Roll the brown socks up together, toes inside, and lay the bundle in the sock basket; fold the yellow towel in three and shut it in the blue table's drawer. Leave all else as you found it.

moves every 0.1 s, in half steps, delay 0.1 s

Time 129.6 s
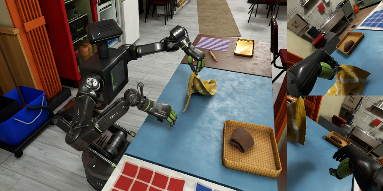C536 R524685459527595517596476485034t515522624i521571625m504571625r488572621l473574609e427683428 L566653514514599490420517558000t515460623i522448626m505455624r487453622l472451609e542650599

L472478448499468498500e464440439
L474480454499470498500e463452441
L478484464497476497500t506462478
L485488476499484498500
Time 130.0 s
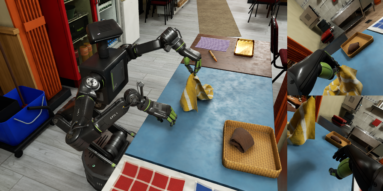C536 R524685459527595518596476485034t515522624i521571625m504571625r488572621l473574609e427683428 L560648502518598493409519536000t515460623i522448626m505456624r487453622l472451609e535639584

L493492488500490498500
L495494497
hold
hold
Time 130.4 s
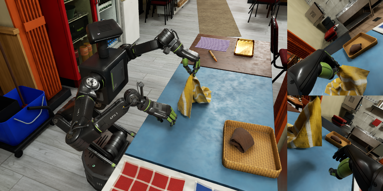C536 R524686459527595518596476485034t515522624i521571625m504571625r488572621l473574609e427683428 L558647498520598494406521528000t515460623i522448626m505455624r487453622l472451609e532636578

L500498502
hold
hold
hold
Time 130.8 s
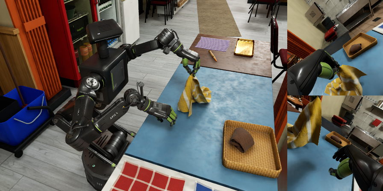C536 R524685459527595518596476485034t515522624i521571625m504571625r488572621l473574609e427683428 L558647497520598494406521528000t515460623i522448626m505455624r487453622l472451609e532636578

hold
L499498504
hold
hold
